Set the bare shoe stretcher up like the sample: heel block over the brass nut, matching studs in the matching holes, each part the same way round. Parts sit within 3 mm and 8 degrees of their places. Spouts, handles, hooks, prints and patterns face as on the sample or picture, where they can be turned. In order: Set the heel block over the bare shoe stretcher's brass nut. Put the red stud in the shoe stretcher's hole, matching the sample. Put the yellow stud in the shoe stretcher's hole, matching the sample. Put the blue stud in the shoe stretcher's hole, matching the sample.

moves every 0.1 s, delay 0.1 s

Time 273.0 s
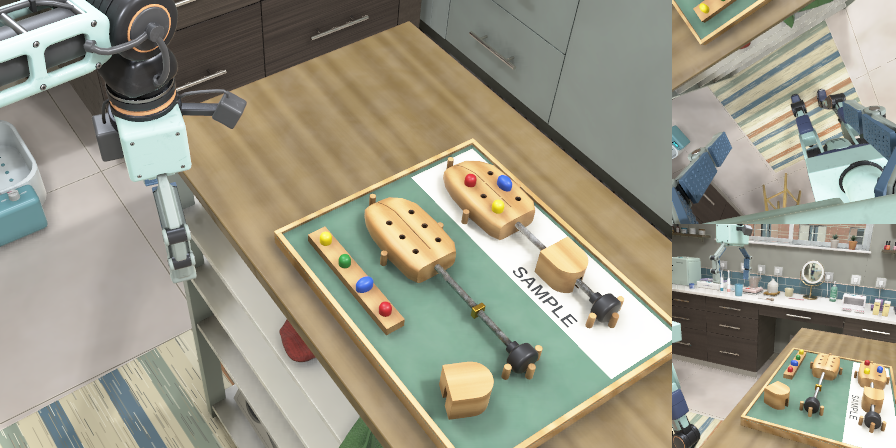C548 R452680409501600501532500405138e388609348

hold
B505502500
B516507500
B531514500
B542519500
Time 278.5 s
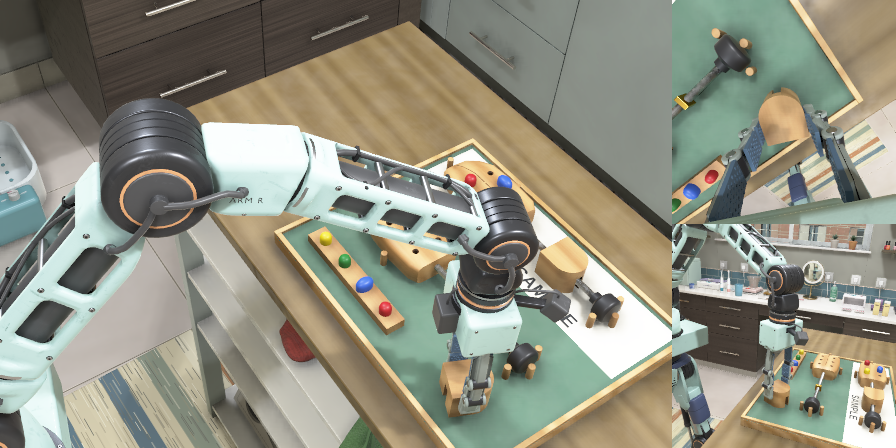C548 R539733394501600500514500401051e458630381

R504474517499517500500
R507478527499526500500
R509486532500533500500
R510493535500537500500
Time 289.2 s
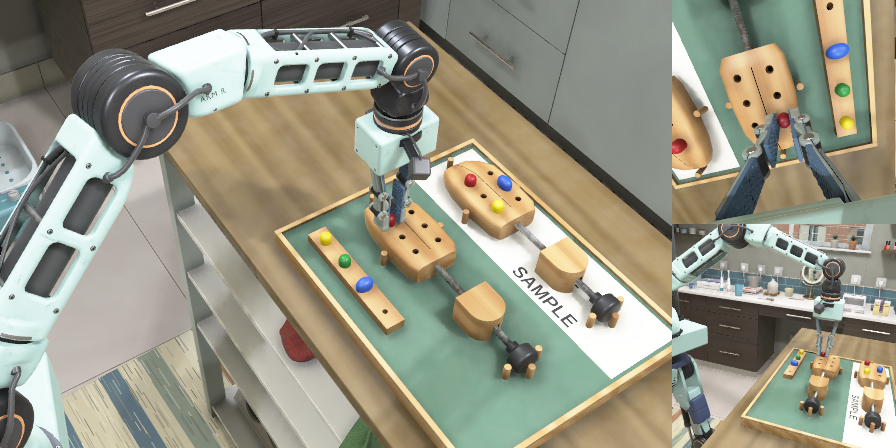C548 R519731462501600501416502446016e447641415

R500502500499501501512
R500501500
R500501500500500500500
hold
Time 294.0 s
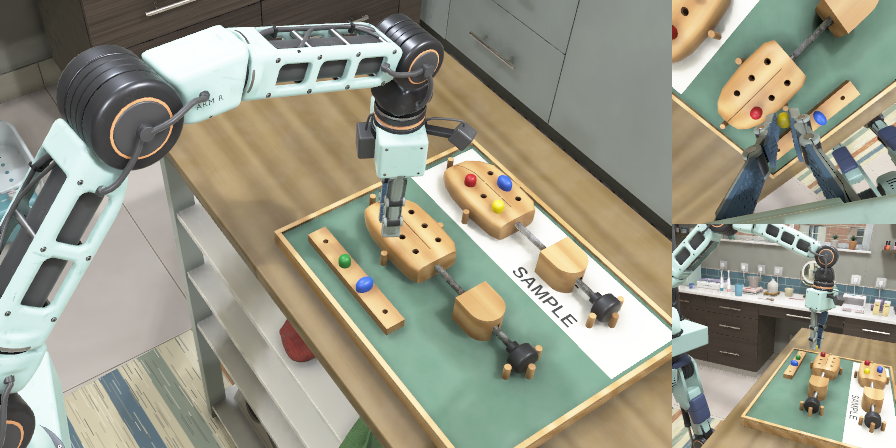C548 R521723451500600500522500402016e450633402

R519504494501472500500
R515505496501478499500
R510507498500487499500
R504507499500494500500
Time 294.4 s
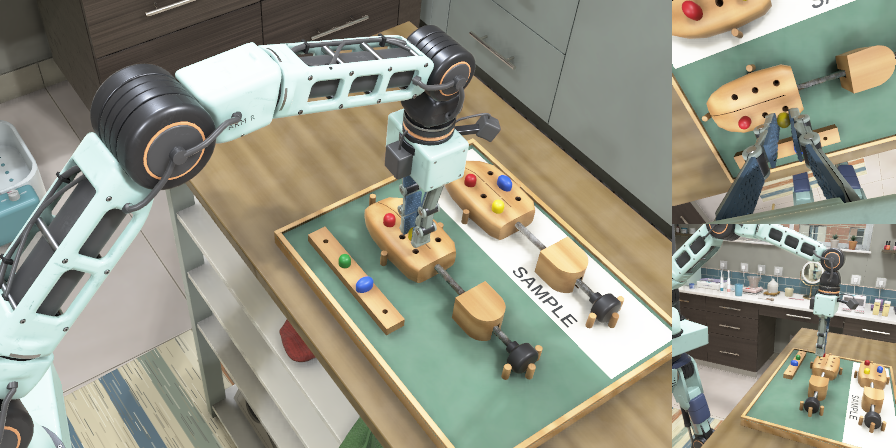C548 R527725449500600500553500415016e455637401

R501505500
hold
hold
hold
hold
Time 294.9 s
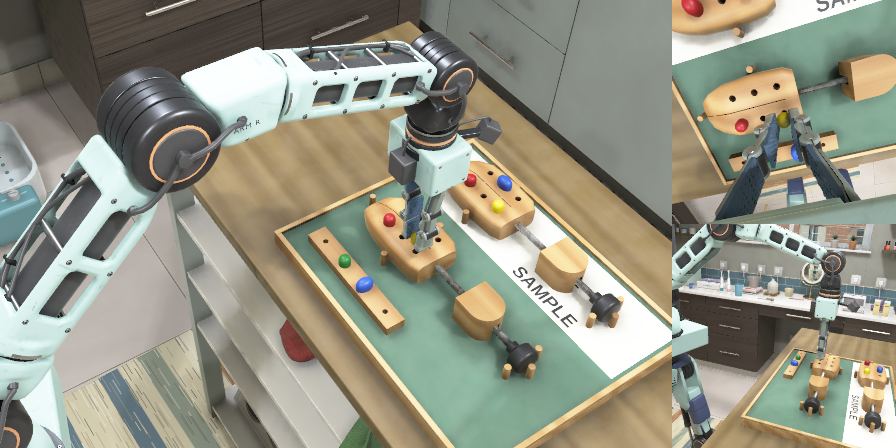C548 R527726449500600501554500416016e456637401

R500503499
R500506499
R500507500
R500506500
R500507500
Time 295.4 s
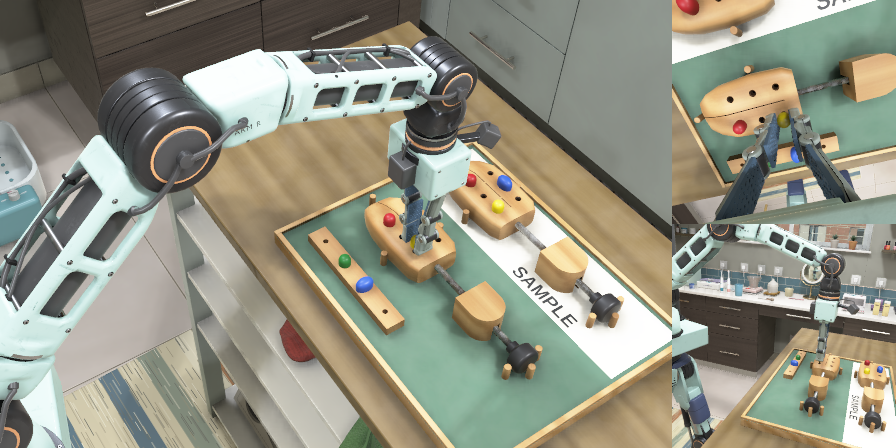C548 R527729448500600500554500416016e456637401

R500509500
R500510500e499502505
R500511500
R500512500
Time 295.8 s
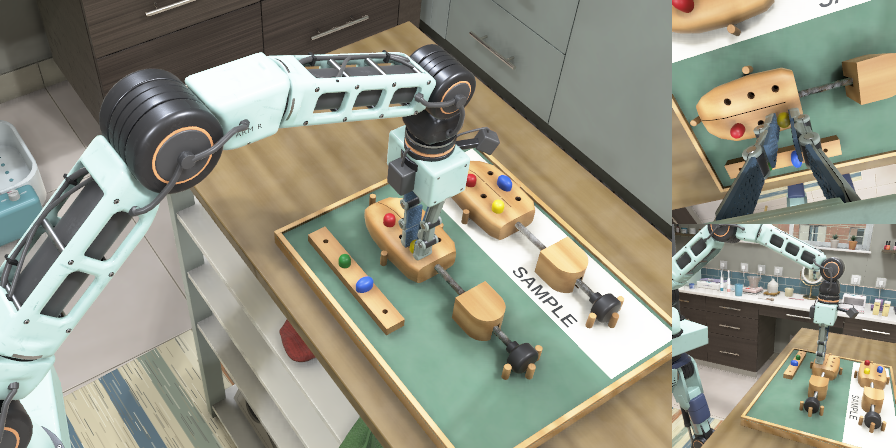C548 R527731448500600501554500416016e456638402

R500513500
R500515500499499500500
R500516500
R500517500
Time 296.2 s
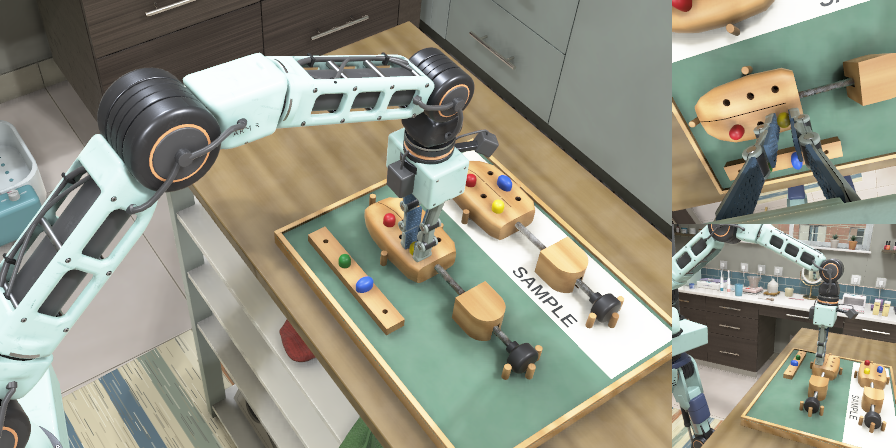C548 R527732448501600501554500416016e456638403

hold
hold
R500509500
R500503500499500501512
R500501500
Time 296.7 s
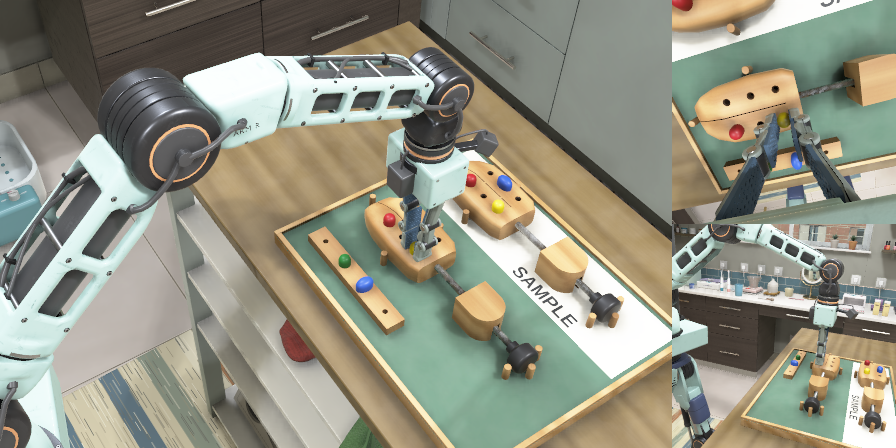C548 R527732448500600501554500416017e456638402

hold
R500500500500500499500
R500499501
R500495501
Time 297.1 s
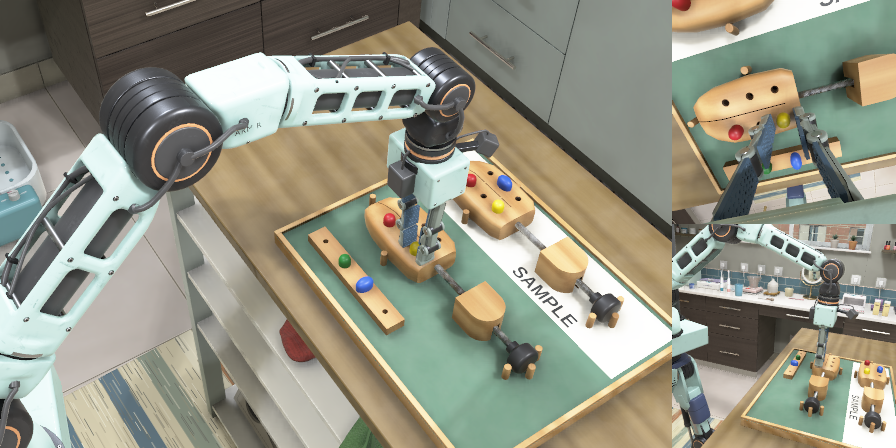C548 R527732448501600500554500416028e456638402

R500490500
R500486500
R498485498
R487489491
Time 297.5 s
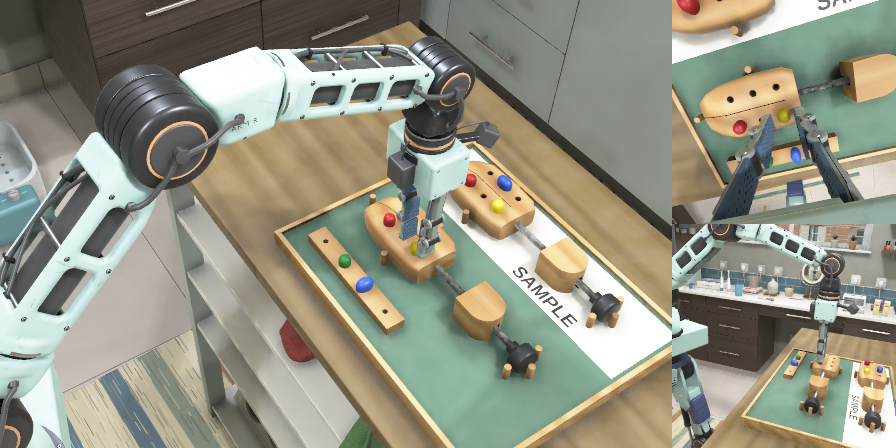C548 R527726448501600500554500416028e455636402

R474495484
R465500479
R465504478500501500500
R472511483
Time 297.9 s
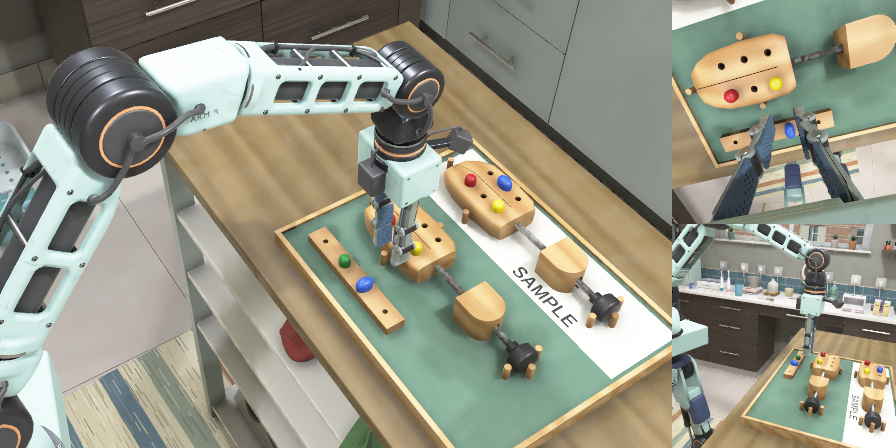C548 R514726440501600501554500416028e444626395

R482515489
R492514495
R497510498
R499505500
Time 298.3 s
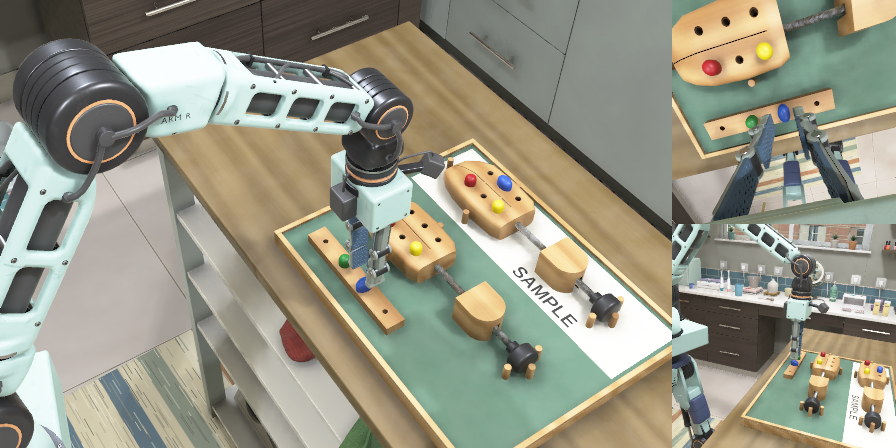C548 R509731437501600501553500416029e442624393

hold
hold
hold
R500504500
R500508500
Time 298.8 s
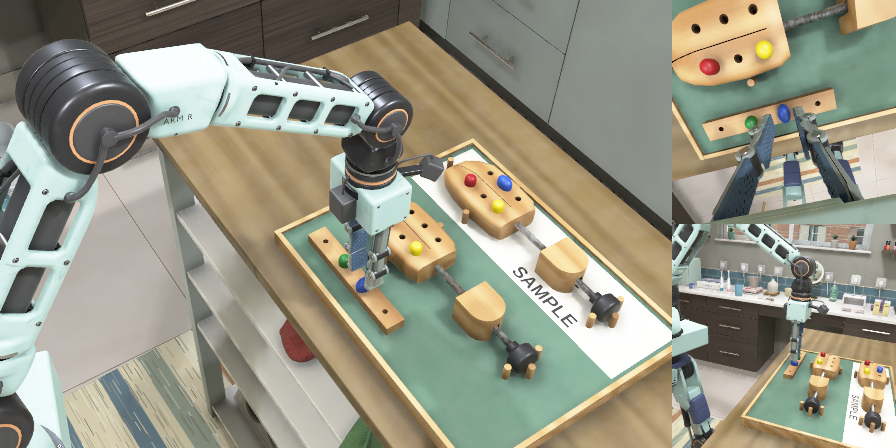C548 R509732437501600500553500415028e442624394

R500511500
R500512500
R500510500
R500507500500500500472
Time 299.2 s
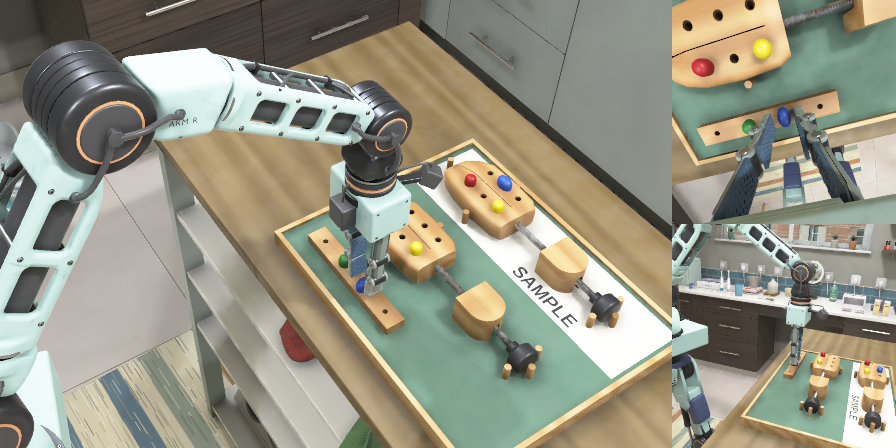C548 R509737437501600500553500415029e444625395

R500503500
hold
hold
hold
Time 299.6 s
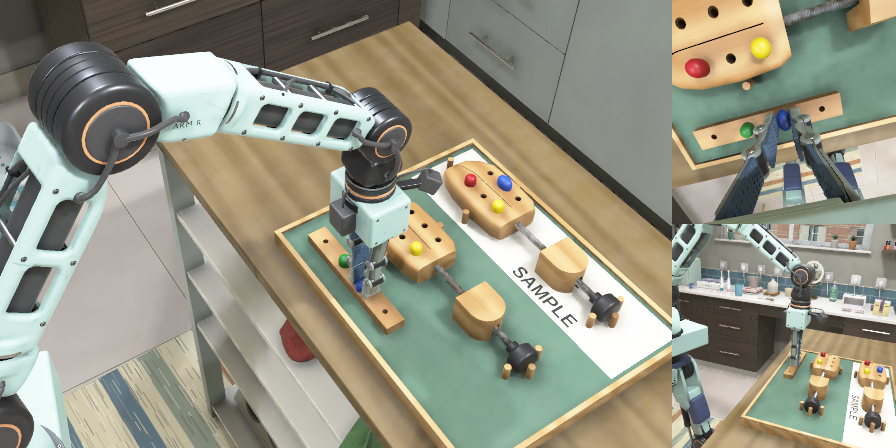C548 R509738437501600500553500415017e444626395

hold
R500499500
R500494500
R500488500
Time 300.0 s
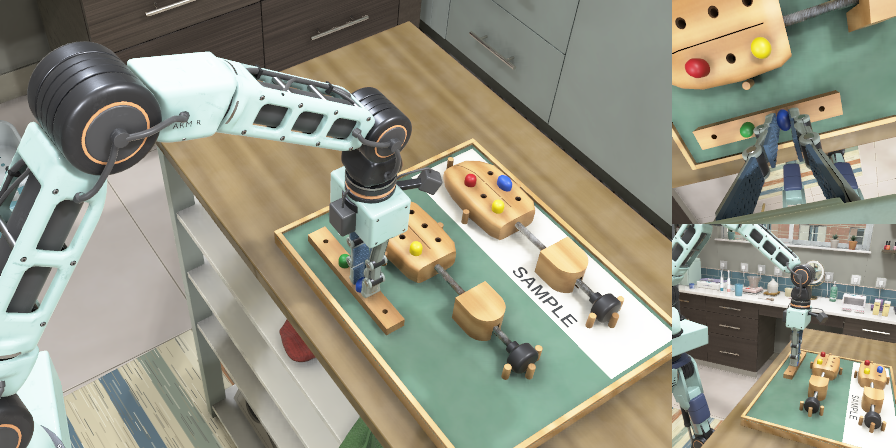C548 R509737437501600500553500415016e444625395

R500481500
R501477501500498500500
R507477507500486500500
R514481514500473500500
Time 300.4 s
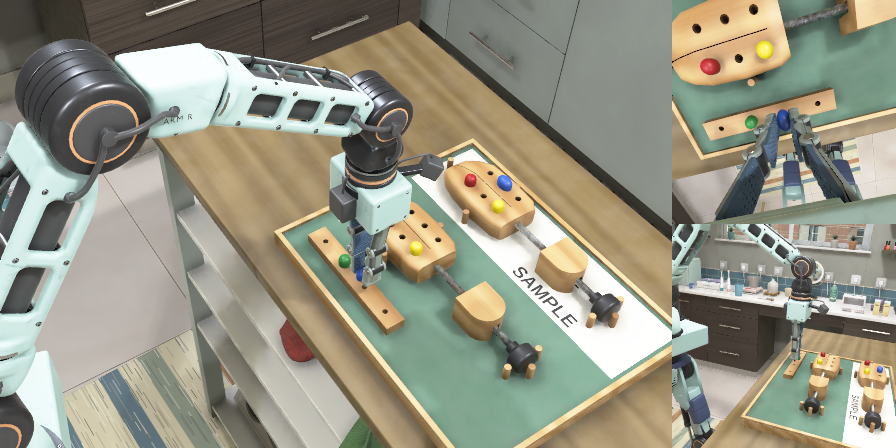C548 R509729438501600501557500418016e442624393

R518487519500465500500
R519492520500462500500
R519495520500461500500
R520497521500459500500
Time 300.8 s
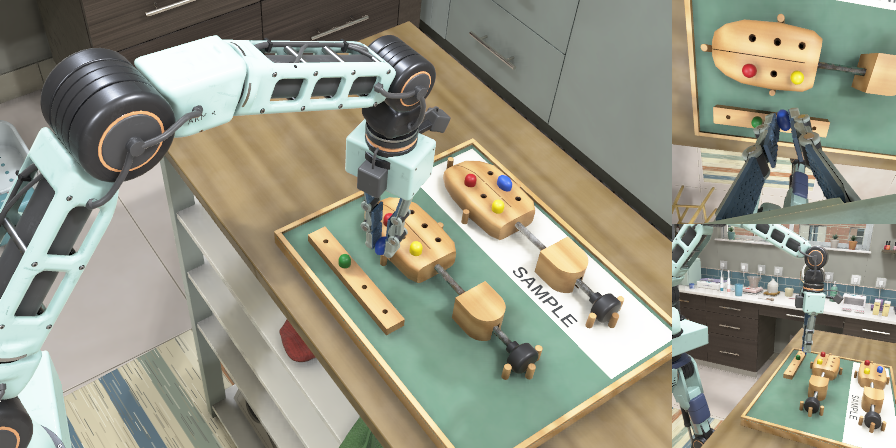C548 R517723446501600500590500457016e451630395

R520499521500460500500
R520500520501461500500
R518501519501463499500
R517502518501465499500
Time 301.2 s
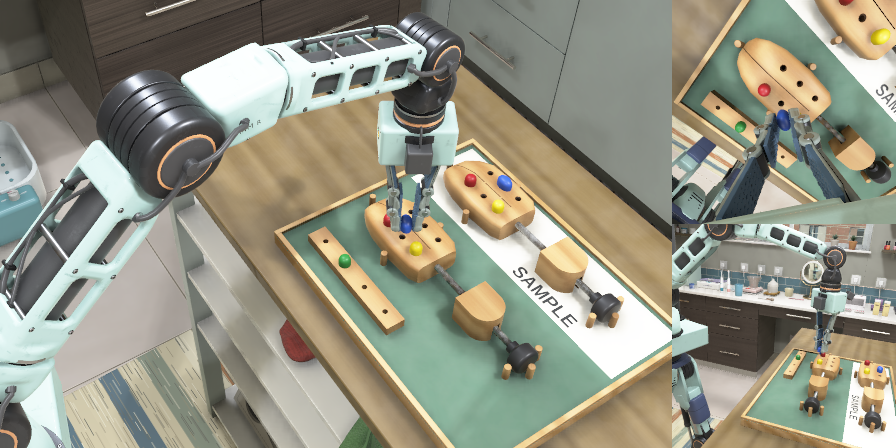C548 R526723454500600500599500515016e460640399

R514503515501471499500
R511505511500478500500
R506507506500487500500
R503508504500494500500
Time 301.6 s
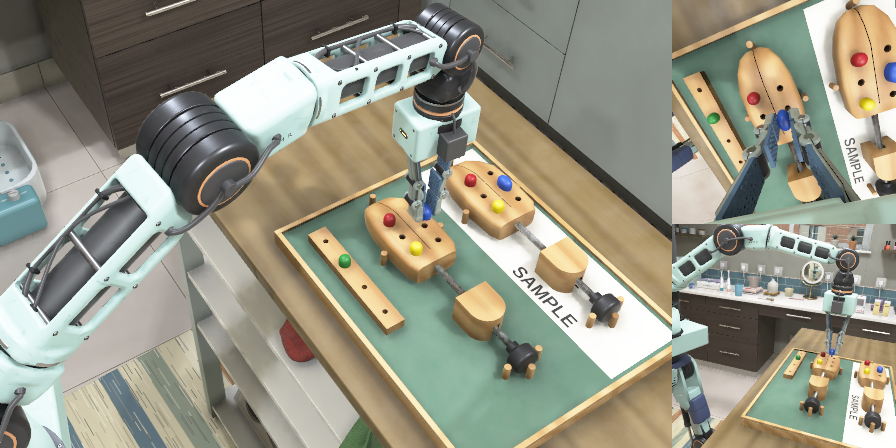C548 R531724460500600500585500552016e465648403

R501504501
R500501500
hold
hold
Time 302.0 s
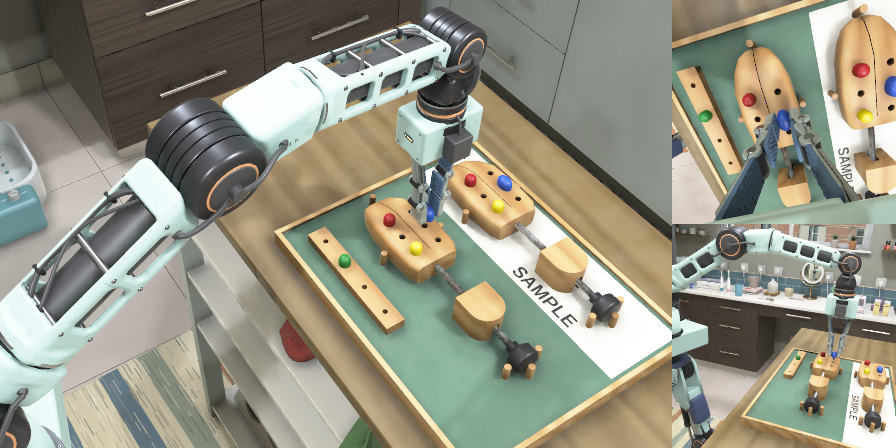C548 R532726461500600500584499554016e465648403

R500503500
R500506500
R499507500
R500507500
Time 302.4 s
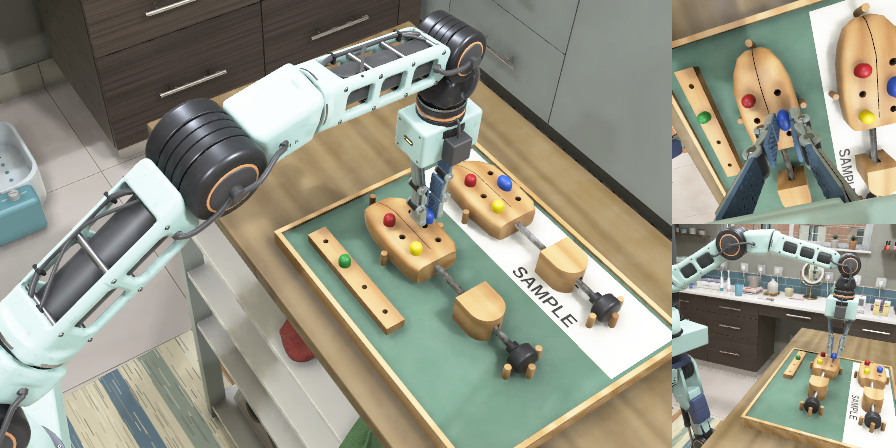C548 R531728461500600500584500554016e466649403

R500507500
R500508500
R500510500
R500512500
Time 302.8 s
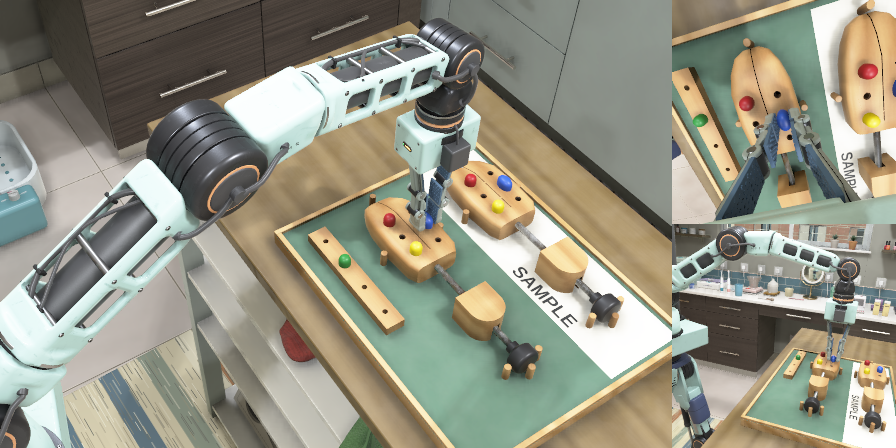C548 R531731461501600501584499554016e466649403

R500513500500500500500
R500513500
R500516500
R500517500
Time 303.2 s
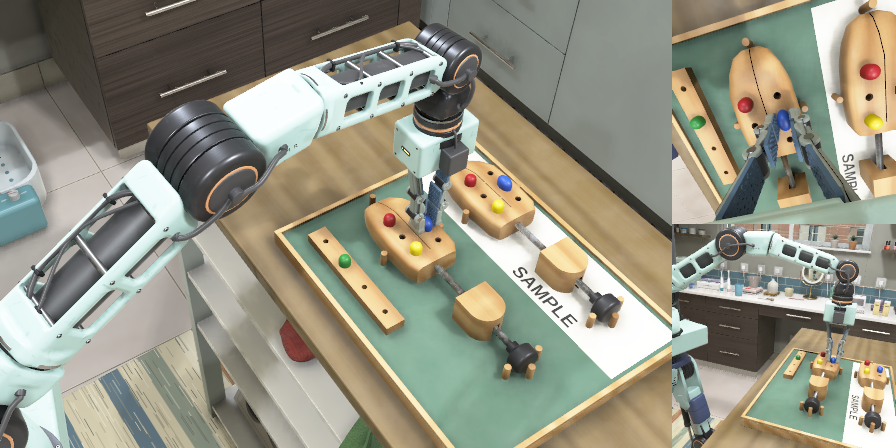C548 R531732461501600501584498554016e466649403

R500518500
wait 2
R500510500
R500503500500500501512
R500501500
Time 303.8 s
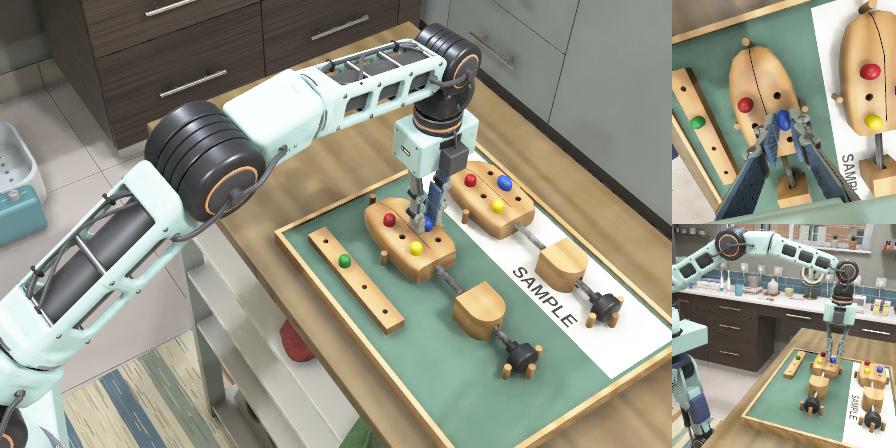C548 R531732461501600501584499554016e466649403

R500501500500500500500
hold
R500499501
R500494501
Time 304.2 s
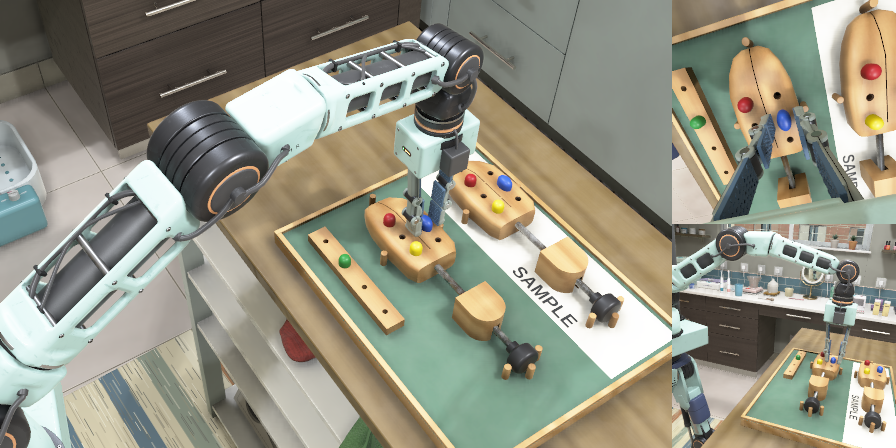C548 R531732461501600501584499554029e466649403

R500488500
R499480499
R497474497500500500540
R490466492500500500540
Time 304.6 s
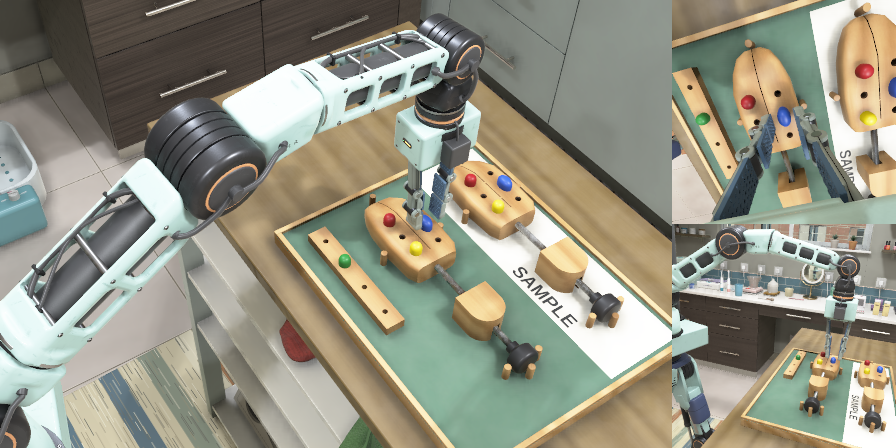C548 R531726461501600501584499554029e464646402

R481462486500500500540
R474465480500500500539
R472471478
R474479480
